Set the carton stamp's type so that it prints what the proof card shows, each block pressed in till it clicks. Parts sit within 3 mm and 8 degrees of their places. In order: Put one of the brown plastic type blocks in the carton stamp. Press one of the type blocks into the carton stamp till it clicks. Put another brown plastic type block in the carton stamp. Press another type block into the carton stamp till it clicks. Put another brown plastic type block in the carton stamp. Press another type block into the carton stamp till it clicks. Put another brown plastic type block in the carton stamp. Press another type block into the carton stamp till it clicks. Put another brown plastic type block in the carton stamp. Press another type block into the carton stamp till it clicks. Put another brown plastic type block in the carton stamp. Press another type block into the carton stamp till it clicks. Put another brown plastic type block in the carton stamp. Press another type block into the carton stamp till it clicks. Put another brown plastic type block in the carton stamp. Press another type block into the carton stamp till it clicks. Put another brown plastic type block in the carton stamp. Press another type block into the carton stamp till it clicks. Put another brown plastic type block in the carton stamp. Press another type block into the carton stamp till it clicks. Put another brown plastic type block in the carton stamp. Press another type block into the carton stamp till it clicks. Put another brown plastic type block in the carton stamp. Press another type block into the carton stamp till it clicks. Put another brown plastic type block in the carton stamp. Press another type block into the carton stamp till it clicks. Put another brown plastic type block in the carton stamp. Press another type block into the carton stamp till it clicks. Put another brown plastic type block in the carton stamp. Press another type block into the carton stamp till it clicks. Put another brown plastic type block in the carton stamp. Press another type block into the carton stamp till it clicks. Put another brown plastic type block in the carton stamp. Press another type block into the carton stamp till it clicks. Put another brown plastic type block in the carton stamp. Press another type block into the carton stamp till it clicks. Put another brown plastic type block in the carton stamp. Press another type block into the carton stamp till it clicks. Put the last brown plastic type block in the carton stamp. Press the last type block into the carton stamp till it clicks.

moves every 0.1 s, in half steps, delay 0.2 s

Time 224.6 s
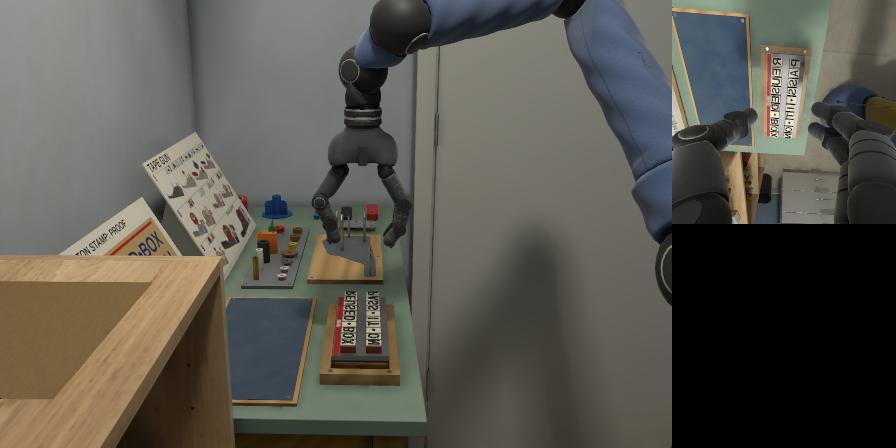C517 R513583507500600500600500497070t500453677i515545678m485545678e612483559

hold
hold
R502498499
hold
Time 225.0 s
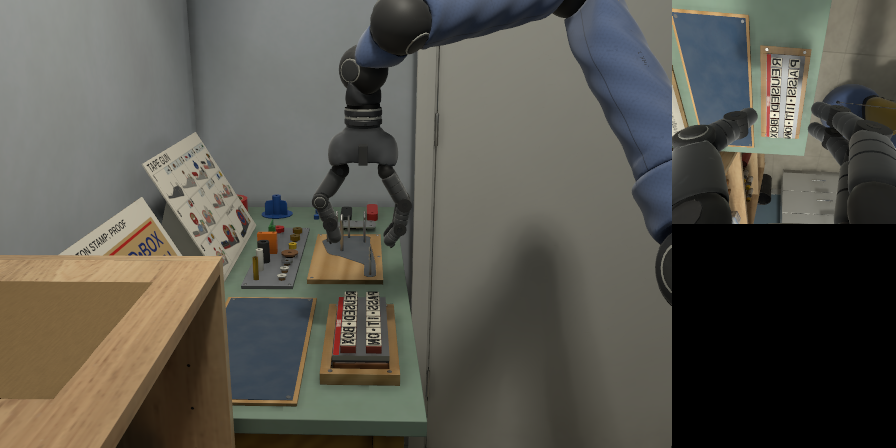C517 R513583507500600500600500497070t500453677i515545678m485545678e612483559

hold
hold
hold
hold
hold
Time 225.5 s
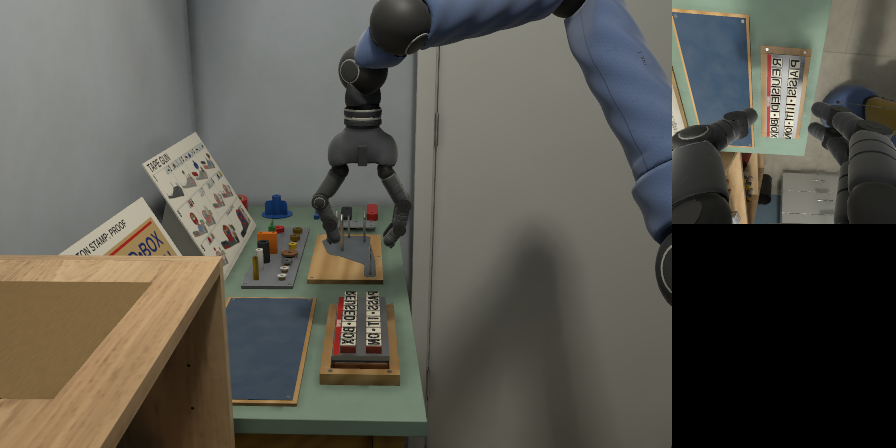C517 R513583507500600500600500497070t500453677i515545678m485545678e612483559

hold
hold
hold
hold
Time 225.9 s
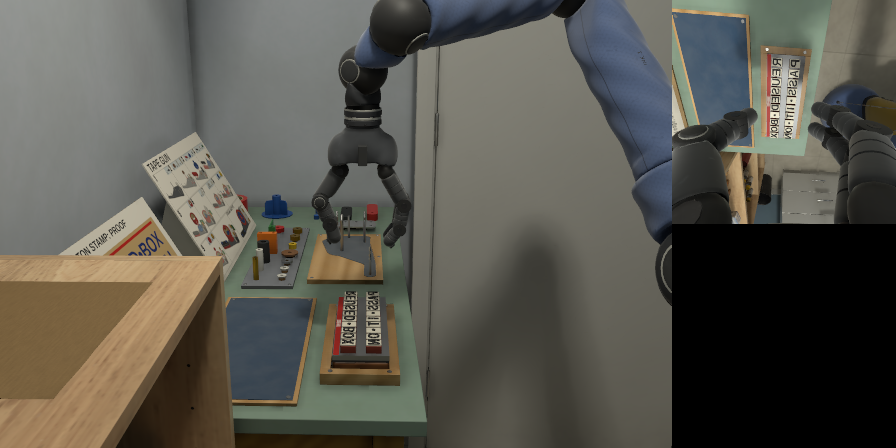C517 R513583507500600500600500497070t500453677i515545678m485545678e612483559

done
